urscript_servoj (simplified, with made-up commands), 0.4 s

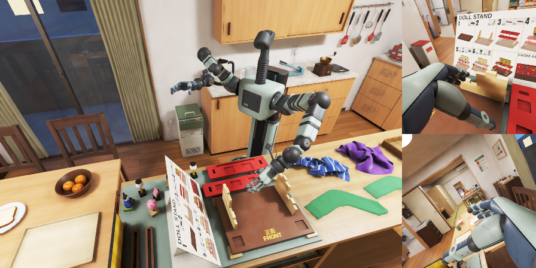R joints 147 29 63 114 70 43 81, 586 -135 459, 87 49 -8, 49 -87 8, 81, tips 13 -10 103, 18 89 104, 3 90 105, -11 90 102. L joints 146 43 -6 86 -16 -19 1, 606 368 203, 21 -62 -76, -95 -31 -2, 81, tips 12 11 103, 18 -88 104, 3 -89 106, -10 -90 102. Torso joints 672. Base. Camera 1157 672 942, -51 -59 -62, -74 67 -3
right: servoj([2.5680, 0.5038, 1.1037, 1.9855, 1.2261, 0.7514, 1.4137])
right: rq_move(0)
right: set_thumb([0.013, -0.010, 0.103])
right: set_index([0.018, 0.089, 0.104])
right: set_middle([0.003, 0.090, 0.105])
right: set_ring([-0.011, 0.090, 0.102])
left: servoj([2.5486, 0.7490, -0.0990, 1.5072, -0.2830, -0.3271, 0.0145])
left: rq_move(0)
left: set_thumb([0.012, 0.011, 0.103])
left: set_index([0.018, -0.088, 0.104])
left: set_middle([0.003, -0.089, 0.106])
left: set_ring([-0.010, -0.090, 0.102])
set_torso([0.672])
set_base([0.000, 0.000, 0.0000])

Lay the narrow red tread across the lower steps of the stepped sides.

right: servoj([2.5674, 0.5034, 1.1037, 1.9844, 1.2251, 0.7512, 1.4123])
left: servoj([2.6241, 0.4847, -0.0489, 1.8267, 0.0414, 0.0563, 0.3026])
left: set_thumb([0.013, 0.010, 0.103])
left: set_index([0.018, -0.088, 0.105])
left: set_middle([0.004, -0.089, 0.106])
